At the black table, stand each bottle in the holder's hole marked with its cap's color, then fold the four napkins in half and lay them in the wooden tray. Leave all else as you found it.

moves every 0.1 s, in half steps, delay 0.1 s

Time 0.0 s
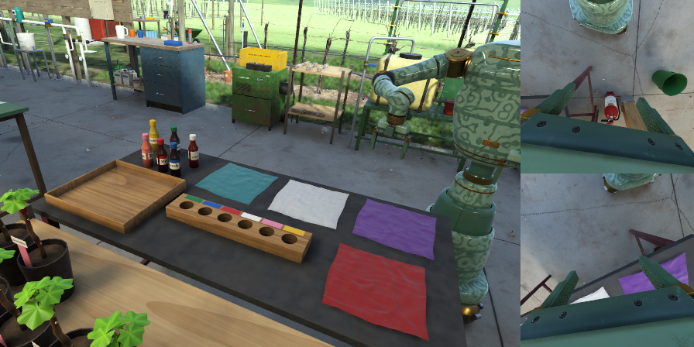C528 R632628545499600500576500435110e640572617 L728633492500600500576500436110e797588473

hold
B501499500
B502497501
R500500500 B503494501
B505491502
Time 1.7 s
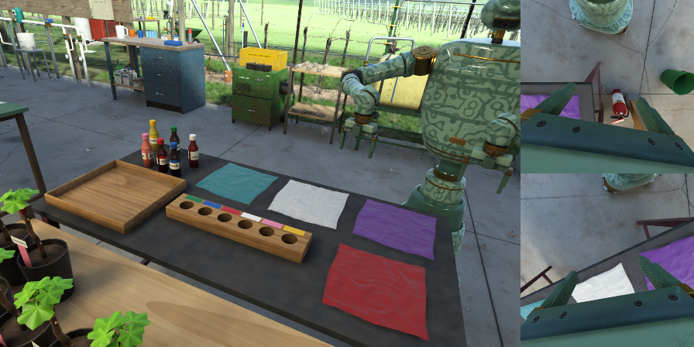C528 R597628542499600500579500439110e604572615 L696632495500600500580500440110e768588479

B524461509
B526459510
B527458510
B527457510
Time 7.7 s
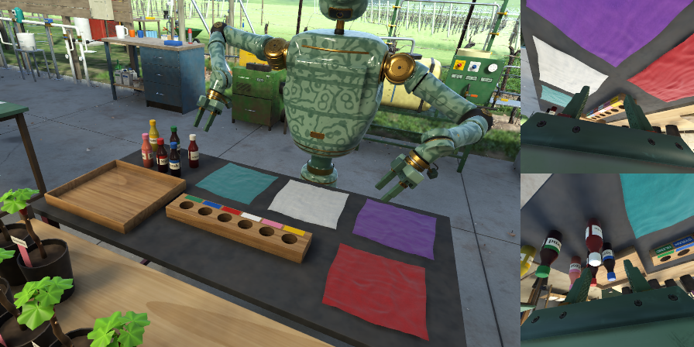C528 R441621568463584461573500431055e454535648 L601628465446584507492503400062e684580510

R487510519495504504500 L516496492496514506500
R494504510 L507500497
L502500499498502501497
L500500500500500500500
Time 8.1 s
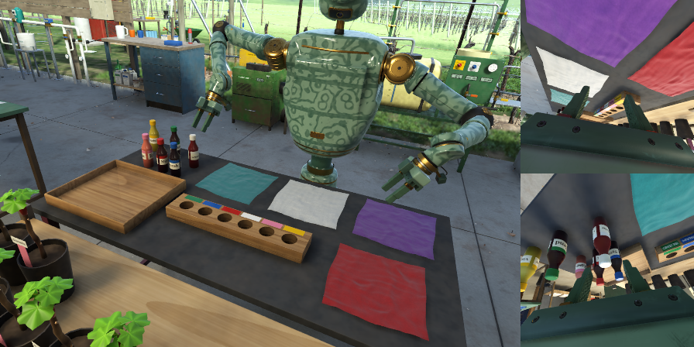C528 R438623571460582459571500430055e456534651 L603627464443582510483500401059e685579511

hold
hold
hold
R493514494
R484528490500500500497
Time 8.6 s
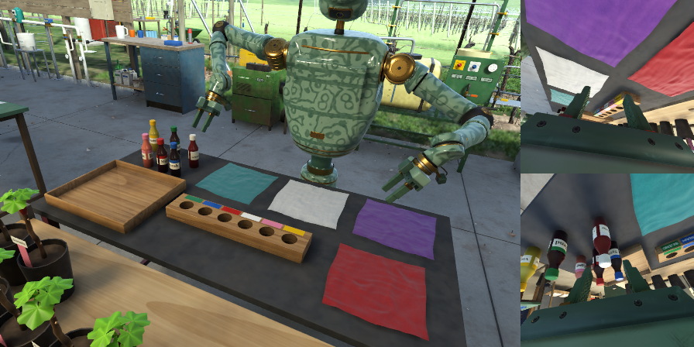C528 R438623571460582459571500430055e456534651 L603627464443582510483500401059e685579510

R479534488
R481534487
R482532486
R483528488
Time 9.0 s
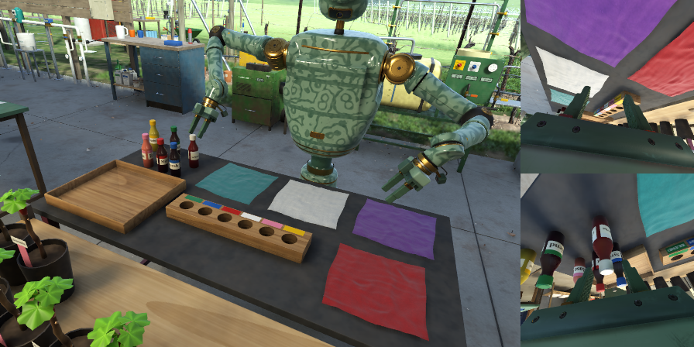C528 R434630568460582459571500430052e453539647 L603627464444582510483500401059e685579510

R490518494
R497506499500500500497
R500498500500500500497
R500498500500500500492
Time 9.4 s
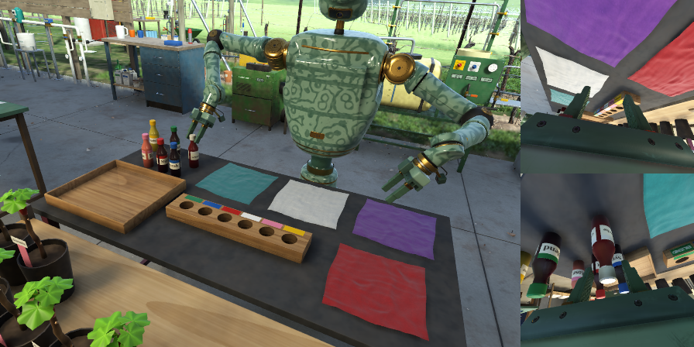C528 R432634567460582459571500430049e451542644 L603627464444582510483500401059e685579510

hold
R500500500500500500492
hold
R501498502500500500492
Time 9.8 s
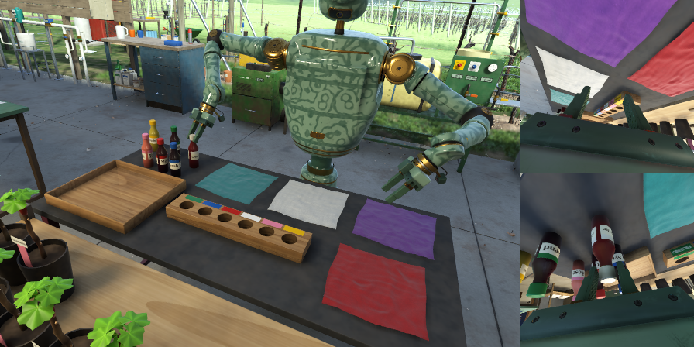C528 R432634566460582459571500430033e451542644 L603627464444582510483500401059e685579510

hold
R500498500500500500492
hold
hold
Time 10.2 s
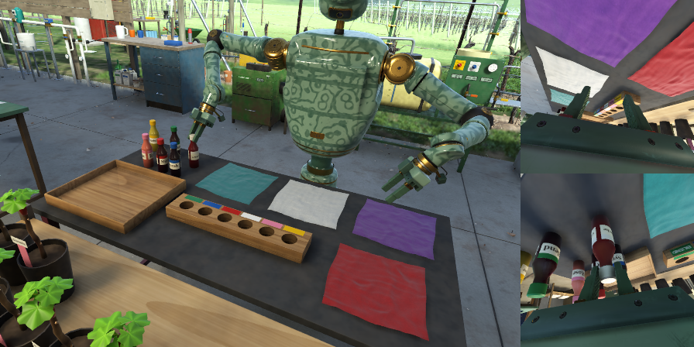C528 R432634566460582459571500430026e451542644 L603627464444582510483500401059e685579510

hold
hold
hold
R501498502
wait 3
R503474501
R508450498
R524438486498496501500
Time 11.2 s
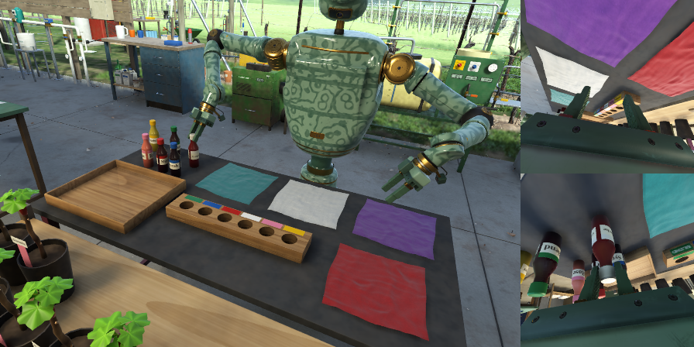C528 R432632567460582459571500430026e451541645 L603627464444582510483500401059e685579510

R541436470499492503500
R555448452500490500500
R562468440500490500500
R565478432498490501500
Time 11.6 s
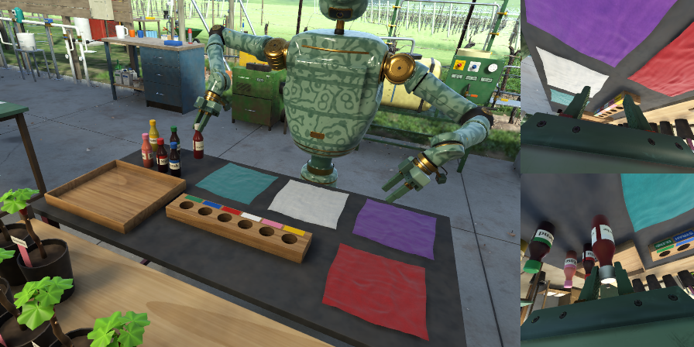C528 R440619561462582458574500433026e452538646 L604627464443582510483500401059e685579510

R564484430497490499500
R565488427499490498500
R565490427500488500500
R562492426498488501500
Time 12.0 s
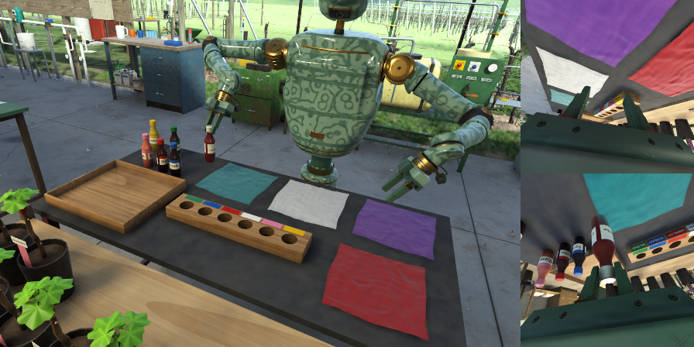C528 R455616545465582455579500439026e446551633 L603627464444582510483500401059e685579510

R560492425497488499500e490556408
R560492425499490498500e493546401
R559492423500490500500
R559494423498488501500
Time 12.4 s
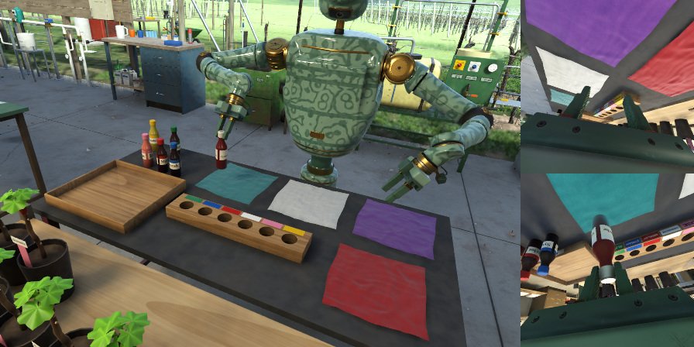C528 R468614528469582452584500446026e443564613 L603627464444582510483500401059e685579510

R556494423497488499500
R552494422499488498500
R550494419500488500500
R548494415500488500500
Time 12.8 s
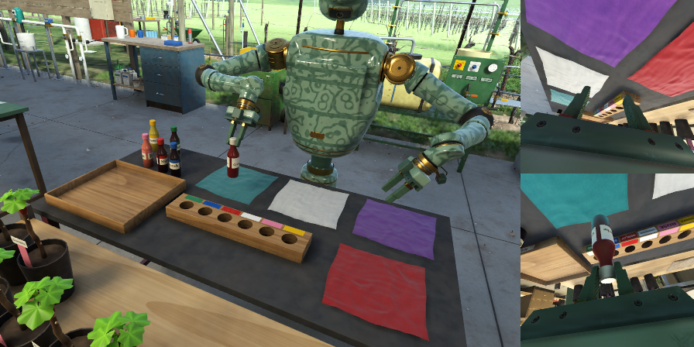C528 R481613511474582449589500454026e446573592 L603627464444582510483500401059e685579510

R547494416498488501500
R540496417498488501500
R534496413497488499500
R525498408497488499500
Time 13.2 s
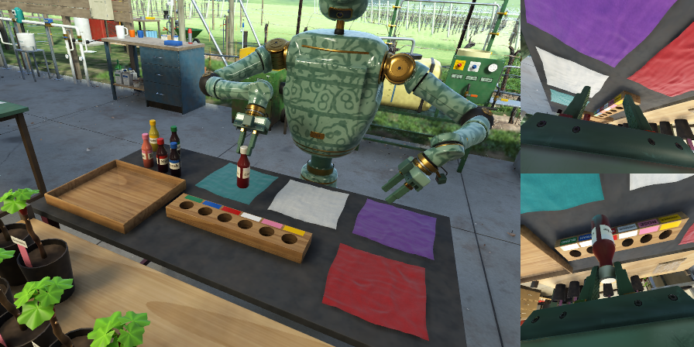C528 R491613492478582447592501462026e454576573 L603627464444582510483500401059e685579510

R519500409500490500500
R512502408500490500500
R503506408497492499500
R496508416497494499500
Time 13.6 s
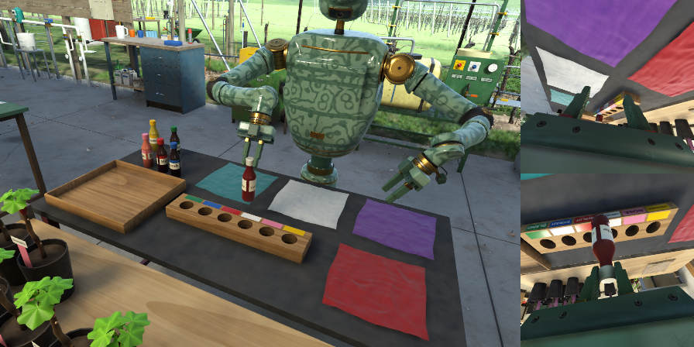C528 R496614468483582446595500470026e466577556 L603627464444582510483500401059e685579510

R494508426498494501500
R492506442498494501500
R493504461
R493500481
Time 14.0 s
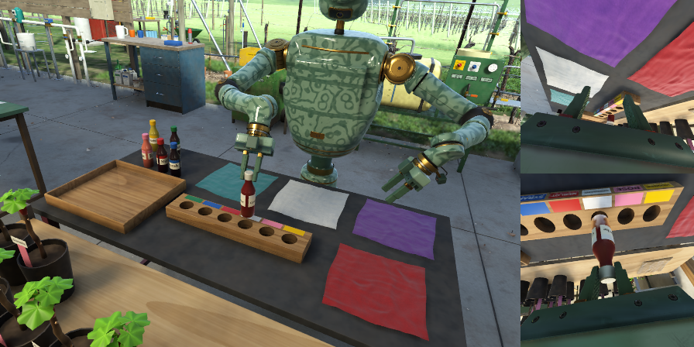C528 R495616454485582445597500474026e472576550 L603627464444582510483500401059e685579510

hold
hold
hold
hold
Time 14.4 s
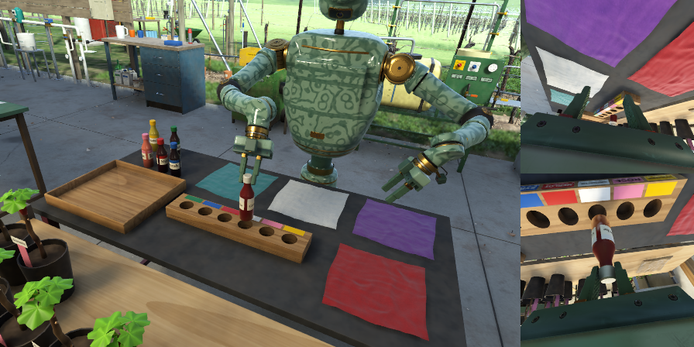C528 R495616452485582445597500474026e474576549 L603627464444582510483500401059e685579510

hold
R498498501
hold
hold
R499498503
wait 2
R500508504
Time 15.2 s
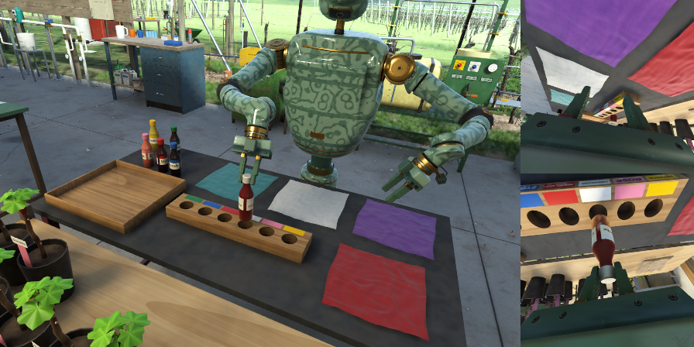C528 R494616452485582445597500474026e473576549 L603627464443582510483500401059e685579510

R501518506
R501522506
R500522504e499504503
R499518503
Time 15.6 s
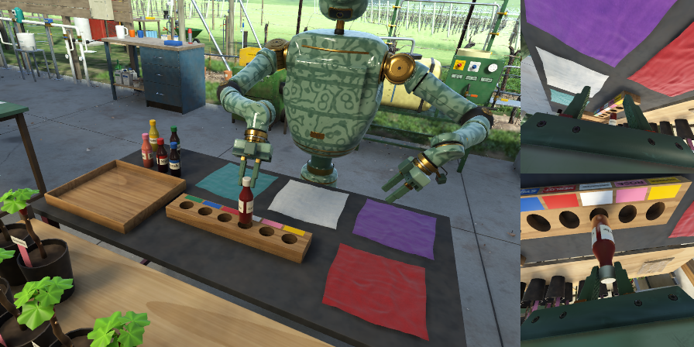C528 R494620452485582444597500474026e473578550 L603627464444582510483500401059e685579510

R501514502
R501516502
R501512502
R501506502
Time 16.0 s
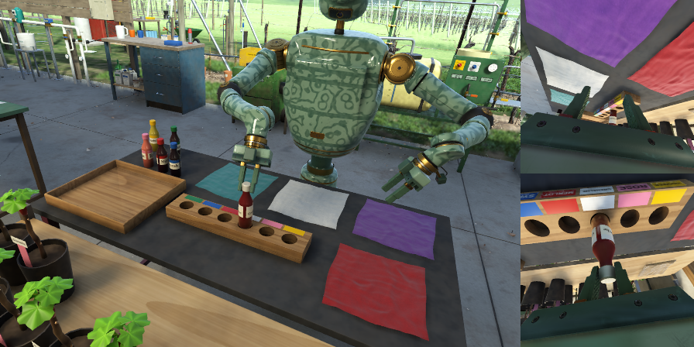C528 R494624453485582445597500474026e474579550 L603627464444582510483500401059e685579510

hold
hold
hold
R500510500
R500522500
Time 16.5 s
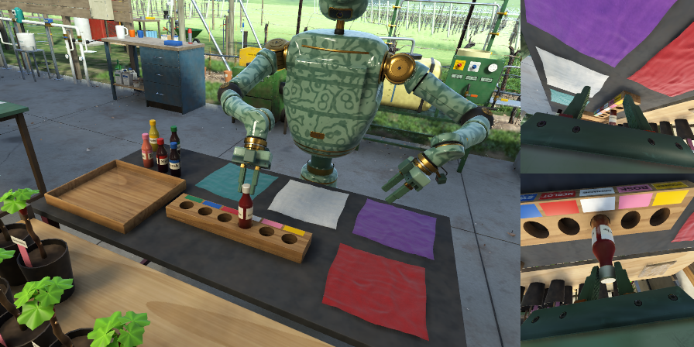C528 R494625453485582445597500474026e474579550 L603627464443582510483500401059e685579510

R501524502
R501518502
R501512502
R501506502
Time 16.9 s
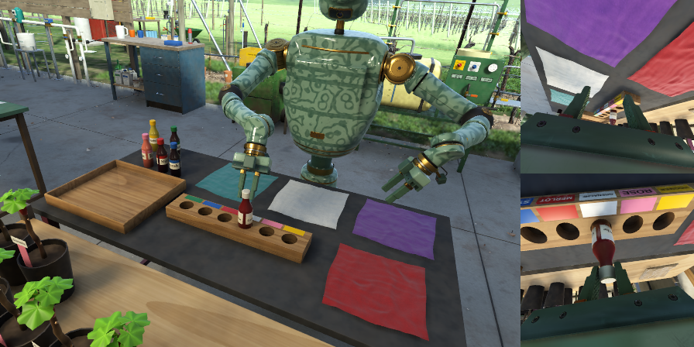C528 R494630453485582444597500474026e475582550 L603627464444582510483500401059e685579510

R501504502
hold
hold
R500502500500500500526
R500500500
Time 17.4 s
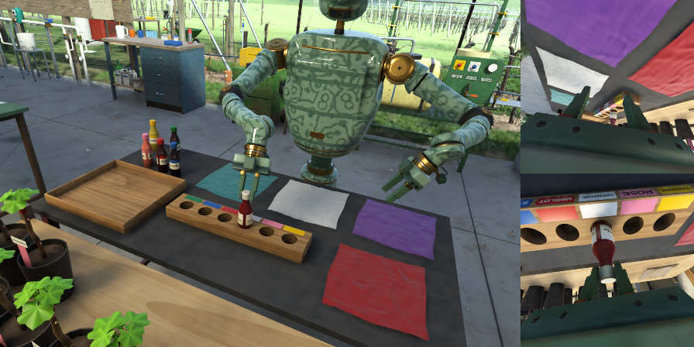C528 R494631453485582444597500474026e475582550 L604627464443582510483500401059e685579510

hold
R501498502
hold
hold
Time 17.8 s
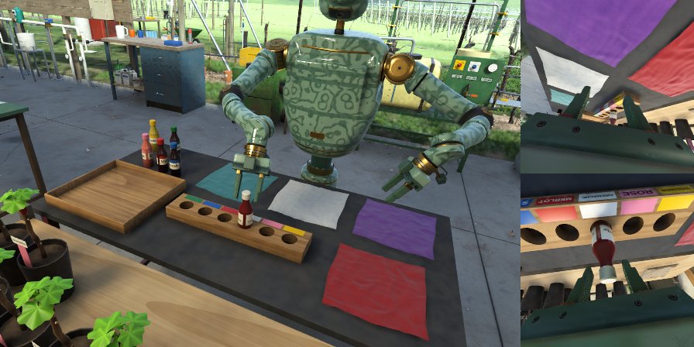C528 R494631453485582444597500474052e475582550 L603627464443582510483500401059e685579510

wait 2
R503478512
R506458526
R506448546500504500500
R504446565502506499500
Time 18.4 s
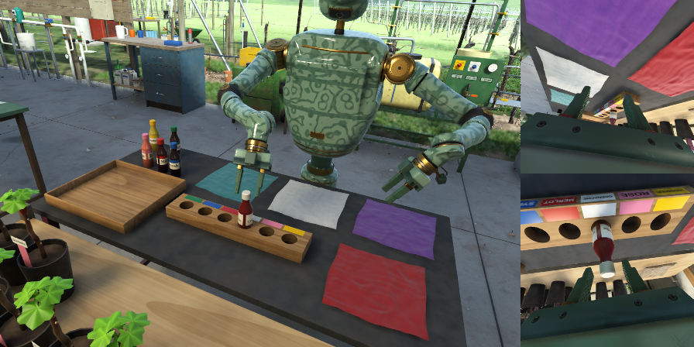C528 R495625457485582444597500474052e471581553 L603627464443582510483500401059e685579510

R488458578502510499500e451486541
R471474584500514500500e447488552
R460482588500516500500
R452488587502514499500
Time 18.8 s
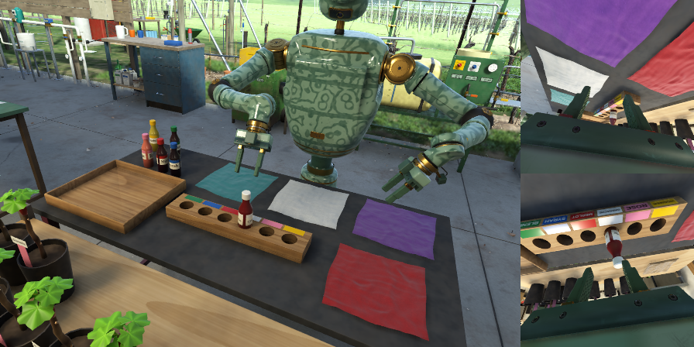C528 R491617474480581445594500466052e460579565 L603627464443582510483500401059e685579510

R448490587502514499500
R445494586503514501500
R444494582503514501500
R444496584502514499500
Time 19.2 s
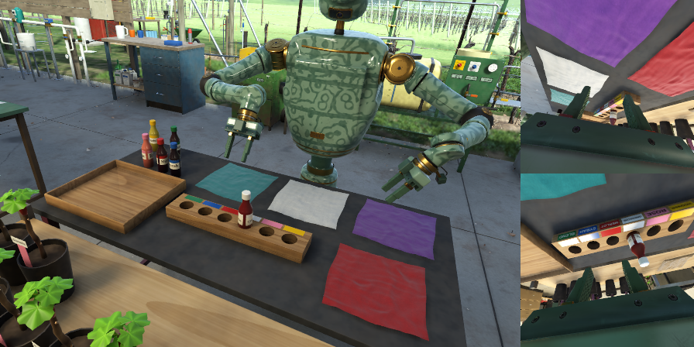C528 R481615490475582448591500457052e452577577 L603627464443582510483500401059e685579510

R448498587500514500500
R449500588500514500500
R449500588502514499500
R451502587502514499500
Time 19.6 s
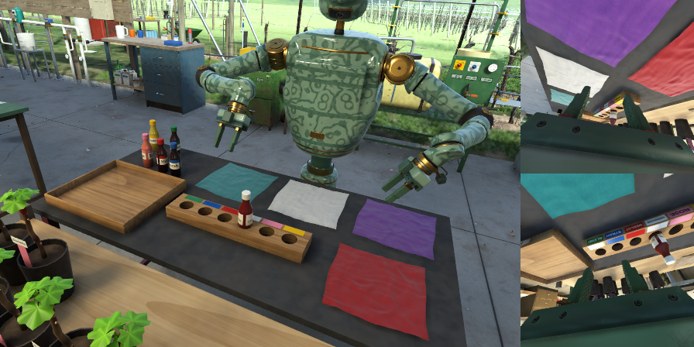C528 R470614509470582450586500448052e445573596 L603627464443582510483500401059e685579510

R450502586501514502500
R448500587501514502500
R450500586502514499500
R450500586502514499500
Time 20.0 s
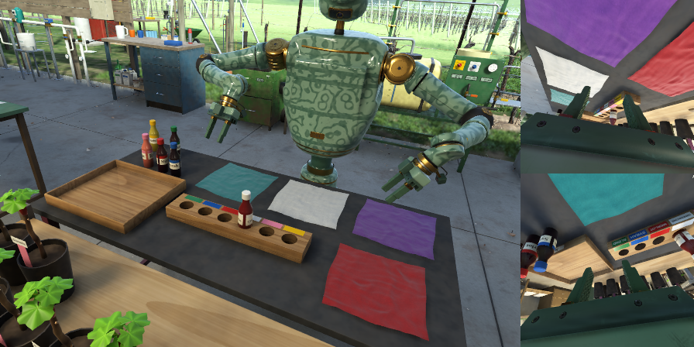C528 R459615528465582454580500440052e443564616 L603627464443582510483500401059e685579510

R449502584500512500500
R448502582500512500500
R448502582500514500500
R446502583500514500500
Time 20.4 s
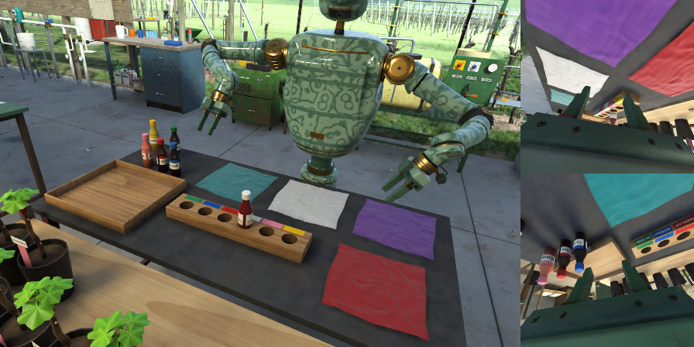C528 R447615546461582458573500432052e446549635 L603627464443582510483500401059e685579510

R444502584503514501500e536440558
R444502582503514501500e537450551
R443504580500514500500
R442508578500514500500
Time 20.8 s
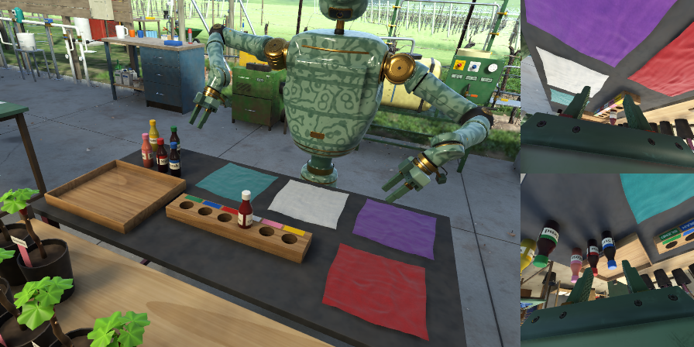C528 R435616564457582462566500425052e454536648 L603627464443582510483500401059e685579510

R441516577500516500500
R440522575500516500500
R445522566500512500500
R452520558502512499500
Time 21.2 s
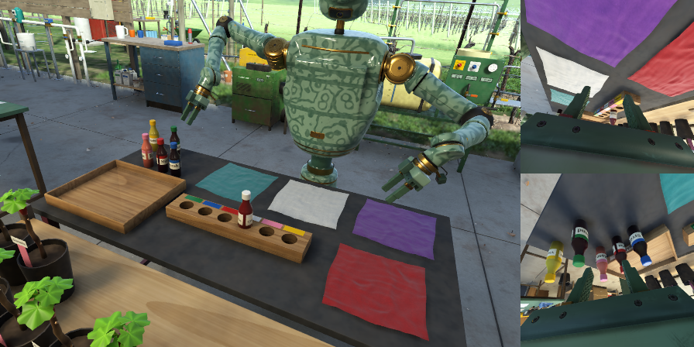C528 R422619582453582467557500418052e460529654 L603627464443582510483500401059e685579510

R462516547502510499500
R473512533501506502500
R486506518501504502500
hold
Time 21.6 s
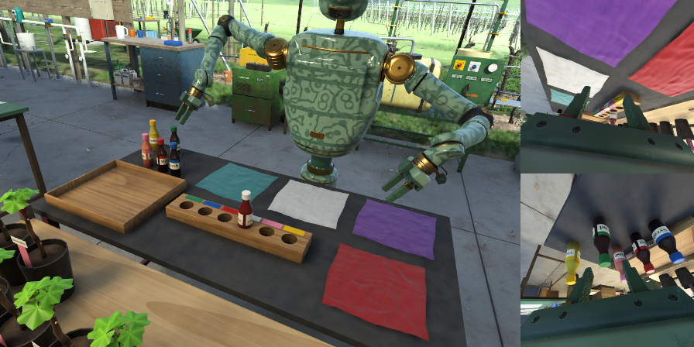C528 R413623592451582471551500414052e461528655 L603627464443582510483500401059e685579510

hold
hold
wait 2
R502500499
hold
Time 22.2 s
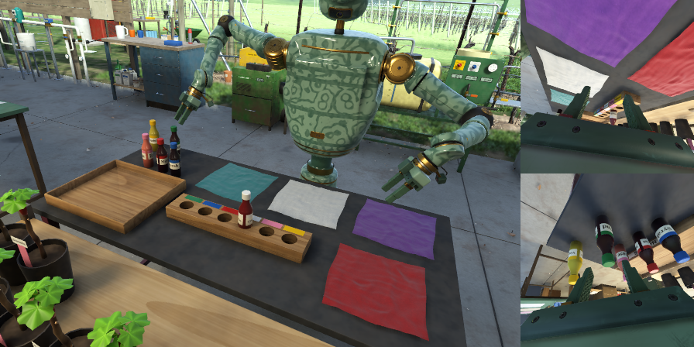C528 R412623592450582472550500413052e461528655 L603627464444582510483500401059e685579510

hold
hold
R493514494
R485526492
R481532489
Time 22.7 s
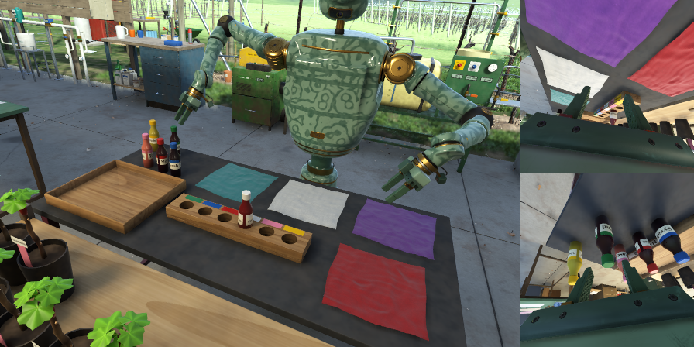C528 R412625592450582472550500414052e461529655 L604627464443582510483500401059e685579510

R484532490500500500497
R485530492
R485526492
R490516494
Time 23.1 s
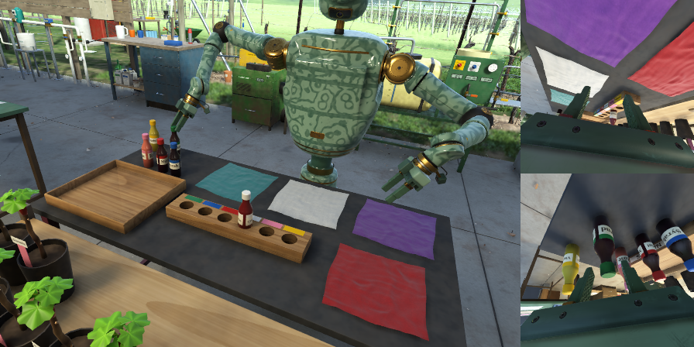C528 R408632589450582471550500414049e456536650 L603627464443582510483500401059e685579510

hold
hold
R501498502500500500492
hold
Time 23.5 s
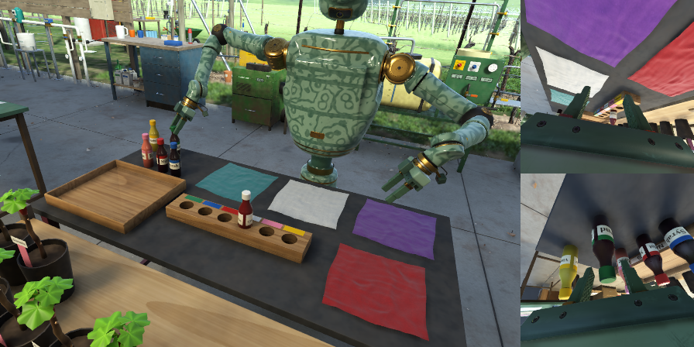C528 R407634589450582471550500414049e455537650 L603627464444582510483500401059e685579510

R500500500500500500492
hold
R501500502500500500492
hold
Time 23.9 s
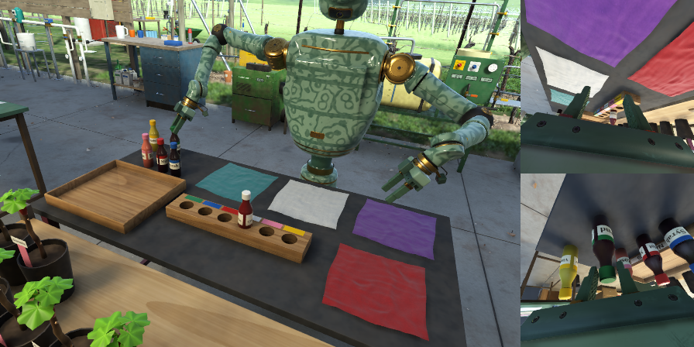C528 R407634589450582471550500414033e455537650 L603627464444582510483500401059e685579510

R501500502500500500492
hold
hold
hold
R503476501
